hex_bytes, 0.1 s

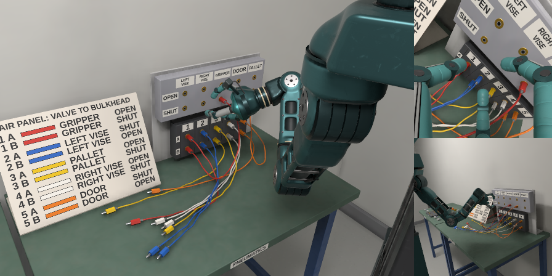R 50 497 1042, -70 44 56, 57 -11 81, 54, tips 0 -35 152, 32 18 153, -30 18 152. Base. Camera 739, 2 50 86, 100 -5 0

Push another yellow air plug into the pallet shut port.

8236BC80F8668837A7A37800800800800800800800800800800800800
